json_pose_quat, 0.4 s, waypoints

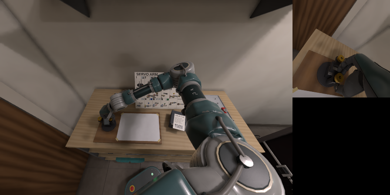R 502 19 127, -1 -1 -100, 71 70 -1, 30, tips 15 25 124, 23 69 126, 6 69 125, -10 39 63, -21 38 58. Base. Head -29 50. Camera 121 -41 703, 56 -31 -77, -49 -87 0
{"arm": {"position": [0.502, 0.019, 0.127], "rotation": [0.001, -0.384, -0.923, 0.004], "gripper": 0.030, "thumb": [0.015, 0.025, 0.124], "index": [0.023, 0.069, 0.126], "middle": [0.006, 0.069, 0.125], "ring": [-0.010, 0.039, 0.063], "little": [-0.021, 0.038, 0.058]}, "base": [0.000, 0.000, 0.000], "head": [-0.507, 0.871]}

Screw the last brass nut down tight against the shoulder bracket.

{"arm": {"position": [0.504, 0.018, 0.128], "rotation": [0.002, -0.167, -0.986, 0.003], "ring": [-0.010, 0.040, 0.065], "little": [-0.021, 0.039, 0.059]}, "head": [-0.506, 0.872]}
